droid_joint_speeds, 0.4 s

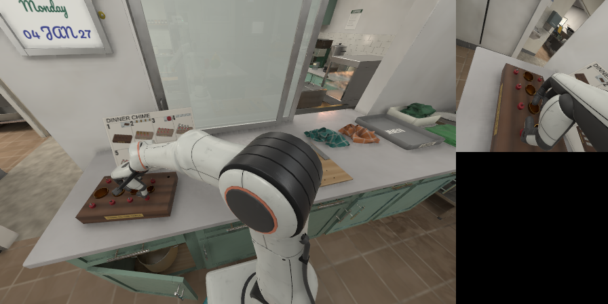R joints -40 9 108 17 28 -41, 495 444 1011, 4 5 -100, 57 82 7, 20, tips 24 37 154, 24 93 156, 9 62 97, -14 58 87, -31 57 78. Torso joints 486. Base. Camera 25 140 1563, 75 -17 -64, -21 -98 0

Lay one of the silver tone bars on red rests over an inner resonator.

[0.30, -0.39, 0.29, -0.26, 0.07, 0.32, 0.78, -0.001, 0.000, -0.004, 0.000, 0.005, 0.001, 0.000, 0.000, 0.009, -0.002, -0.001, 0.009, 0.001, -0.002, 0.008, 0.000, 0.000, 0.000, 0.000]
